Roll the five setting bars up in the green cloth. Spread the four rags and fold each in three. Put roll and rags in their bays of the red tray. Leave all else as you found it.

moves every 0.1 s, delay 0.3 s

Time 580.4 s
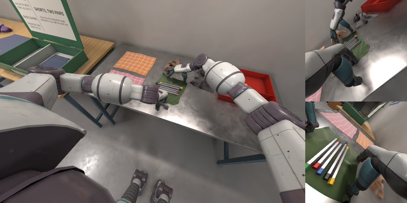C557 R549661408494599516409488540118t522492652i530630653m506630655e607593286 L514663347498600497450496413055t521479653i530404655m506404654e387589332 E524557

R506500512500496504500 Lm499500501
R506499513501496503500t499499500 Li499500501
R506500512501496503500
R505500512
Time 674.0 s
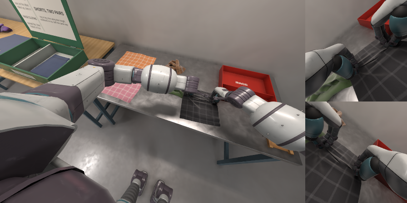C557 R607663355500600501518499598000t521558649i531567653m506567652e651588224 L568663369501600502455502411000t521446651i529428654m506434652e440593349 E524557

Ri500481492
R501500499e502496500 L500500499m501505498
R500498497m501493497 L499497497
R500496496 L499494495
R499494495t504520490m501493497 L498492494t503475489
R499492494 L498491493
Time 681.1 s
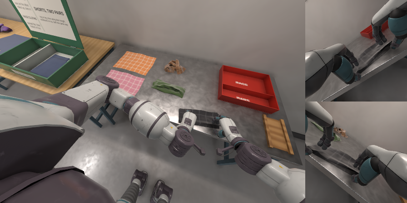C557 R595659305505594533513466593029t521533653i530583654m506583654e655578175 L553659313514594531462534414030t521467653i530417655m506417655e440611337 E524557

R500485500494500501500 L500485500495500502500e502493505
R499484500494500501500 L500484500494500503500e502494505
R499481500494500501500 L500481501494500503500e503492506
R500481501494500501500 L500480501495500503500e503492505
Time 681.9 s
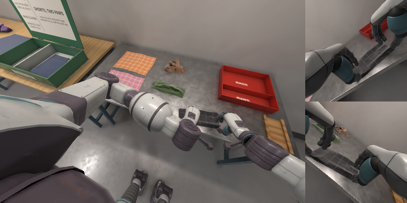C557 R595647304503598522513478597029t521533653i530583654m506583654e658571177 L553647312509598520460522411030t521467653i530417655m506417655e441606340 E524557

R502475505493500501500 L503476506494502503500e503487508
R501482504495500500500 L502482504496501502500
R501491503 L501490502
R500496501
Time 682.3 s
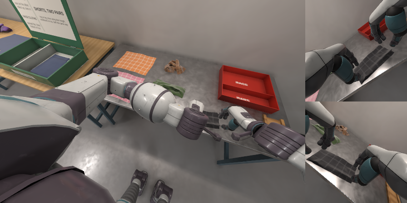C557 R596637305502599513514487598029t521533653i530583654m506583654e660567181 L553637313505599512458513410030t521467653i530417655m506417655e442601344 E524557

hold
R500500500 L500500500500500500500
hold
hold
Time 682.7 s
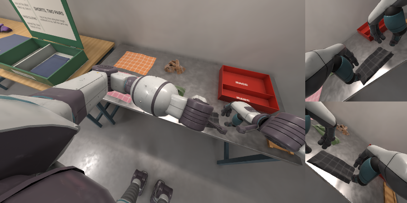C557 R596631307501600507513493599029t521533653i530583654m506583654e661566183 L554631314503600507457507410030t521467653i530417655m506417655e443598345 E524557

R499500507t501496500i500503500m500504500e501500508 L498500508t500502500i500498500m500498500
R498498514t501492500i500507500m500507500 L495499516500501500500t500506500i500494500m500494500
R497497521499501500500t500490500i500510500m500510500 L493497524499501500500t500509500i500491500m500491500
R495497524m500507500 L491497528t500508500i500492500m500492500
R495496528t500496500 L490496532499501500500e474485505
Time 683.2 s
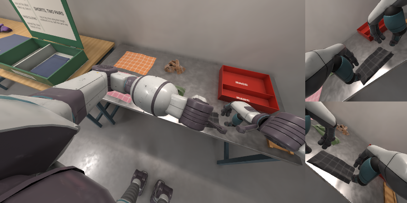C557 R596631308501600507513493599030t521533653i530584654m506584654e661566185 L554631315503600507457507410031t521467653i530417655m506416655e442598346 E524557

R495496531500501500500 L489496534e471482505
R495495534 L489495538499501500500e470482504
R494494536500501500500 L488494541499501500500e469482502
R493496538499501500500 L487495543499501500500e469483501
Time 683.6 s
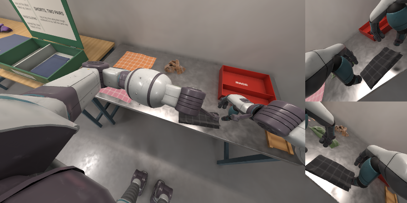C557 R594630317501600506514494599049t521523653i530593654m506593654e660571195 L550630326503600506455506411048t521476653i530408655m506407655e433593347 E524557

R493495539 L486495544500502500500e470483500
R493496540 L486497545e472484499
R494496540500501500500 L487496545500501500500e474485498
R494496540 L488496544499501500500e477486498
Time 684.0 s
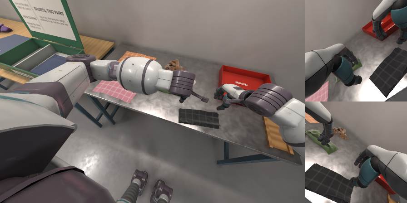C557 R592628330501600505516495599050t521523653i530593654m506593654e658576211 L546628341502600504454505411049t521477653i530407655m506407655e420586348 E524557

R494497539500501500500 L488497543499502500500e480487498
R493499537 L488498542e482489498
R494498537500500500500 L489498541500501499500e486490498
R494500536 L490500541500501499500
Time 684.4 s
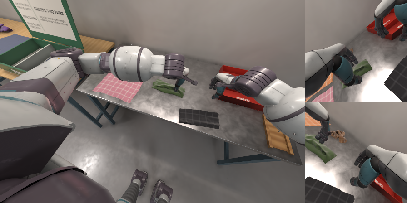C557 R589626349500600504517496599050t521523653i530594654m506593654e654580227 L540626362501600504452504412049t521477653i530407655m506407655e410579348 E524557

R494500537 L491501541500502500500
R493502539500500500500 L490502542500502500500
R494502542e483500535 L490502545500502499500
R493503544e481499535 L490503547500502499500
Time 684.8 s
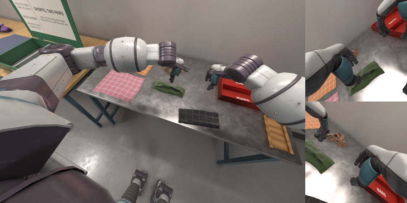C557 R586625364500600503517497599050t521523653i530594654m506593654e648582241 L535625379501600503450503413049t521477653i530407655m506407655e404575347 E524557

R493504544e479500535 L491503547500502500500
R493504543e478500534 L491504547500502500500
R494505543 L491505546500502500500
R494504542500500500500 L491504545501502499500e506495504
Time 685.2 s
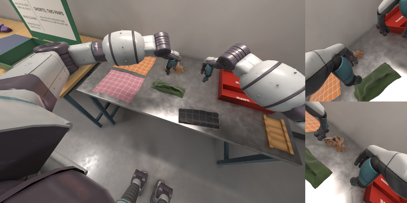C557 R583626381500600502517498599050t521523653i530594654m506593654e641583256 L530626397501600502447502415049t521477653i530407655m506407655e403573347 E524557

R493504541 L492504543501502499500
R494504538 L492504540501502500500
R495505534 L493505536
R496503530 L495503532501501500500
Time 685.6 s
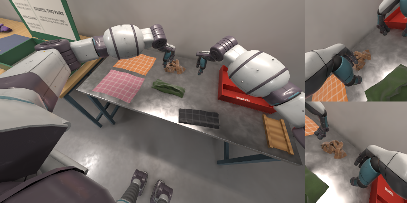C557 R580628399500600501517499599050t521523653i530594654m506593654e631582270 L527628417501600501445501417049t521477653i530407655m506407655e405571349 E524557

R496502526 L495503528500501500500
R497502520 L496502522
R498502515 L497501516501501500500
R499501508 L499500509
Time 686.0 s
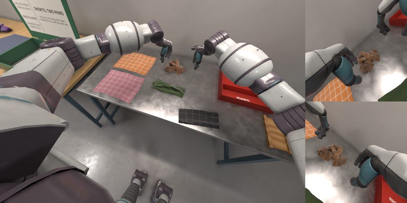C557 R578629414500600501517499599050t521523653i530594654m506593654e620581281 L524629432501600501443501418049t521477653i530407655m506407655e409570351 E524557

hold
hold
L500500499
R500501500500501500500t500503500i500499500m500498500 L499501499
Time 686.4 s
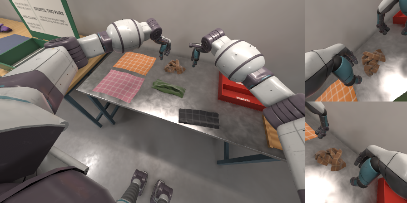C557 R577630421500600501517499599050t521523653i530594654m506593654e615581286 L522630439501600501441501419049t521477653i530407655m506407655e412570351 E524557

R499501502500503500500t500501500i499500500m501500500 L493500500500501499500
R497502502500505500500t500508500i500496500m500498500e496497504 L487498500500503499500e486495497
R495502502500508500500t500501500i500499500 L479496500501505499500
R494501503500510499500i500500501m499500500 L475495498501506498500
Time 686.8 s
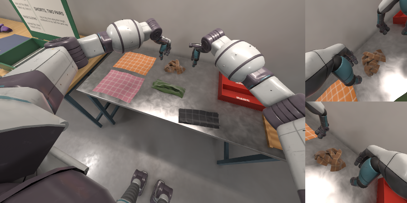C557 R577630421500600502517498599050t521523653i530594654m506593654e615581286 L522630440501600502441502419049t521477653i530407655m506407655e412570352 E524557

R494503503500512499500t501507498i500495499m500496499 L470497498501506498500
R493503504500513499500t500499500i500499500m500499500 L468496499501507498500
R492503504500514500500t500502500i500497500 L465495499501508498500
R492504504500515500500t499496501i500501500 L463495498501509498500
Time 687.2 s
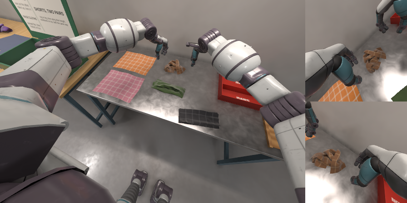C557 R575631422500600502528498596044t521527653i530592655m506591654e613581288 L515629439502600503437504423049t521477653i530407655m506407655e405569349 E524557

R491505504500515499500 L462494498501509498500e470492486
R491505505500515499500 L462494499501508498500e472492486
R491505505500515499500 L463495499501508498500e474494486
R492506505500515499500t500499500 L465495499501508498500e477496486
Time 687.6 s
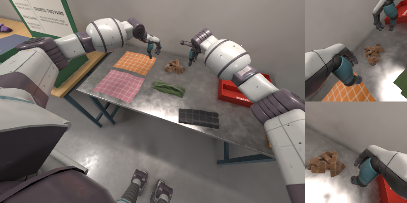C557 R572632423500600502546499589041t521528653i530589655m506590654e607582292 L500627439505600505428507431049t521477653i530407655m506407655e392567344 E524557

R491506505500514499500 L467496498501507498500e480496487
R490506506500513500500 L470495499501507498500
R491507505500512500500 L474496499501506499500
R491509505500511499500 L479499499500505499500
